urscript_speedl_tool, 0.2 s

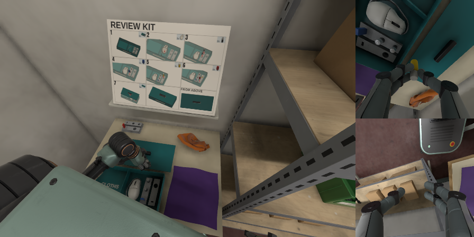R 305 717 -18, 11 98 15, -91 4 41, 39, tips 0 -29 146, 12 27 147, -12 27 147. L -157 669 283, 17 98 14, -37 -7 93, 7, tips 0 13 145, 12 -9 147, -12 -13 147. Base. Head 22 50. Camera 1596, 0 77 64, 100 0 0

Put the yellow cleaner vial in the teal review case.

speedl(in_tool([0.000, 0.000, 0.000, 0.00, 0.00, 0.00]), a=5) # right
rq_move(176) # right
set_thumb([0.000, 0.000, 0.000]) # right
set_index([0.000, 0.000, 0.000]) # right
set_middle([0.000, 0.000, 0.000]) # right
speedl(in_tool([-0.033, -0.226, -0.014, 0.30, 0.11, 0.78]), a=5) # left
rq_move(255) # left
set_thumb([0.000, 0.000, 0.000]) # left
set_index([0.000, 0.000, 0.000]) # left
set_middle([0.000, 0.000, 0.000]) # left
set_base([0.000, 0.000, 0.00])
set_head([0.00, 0.00])
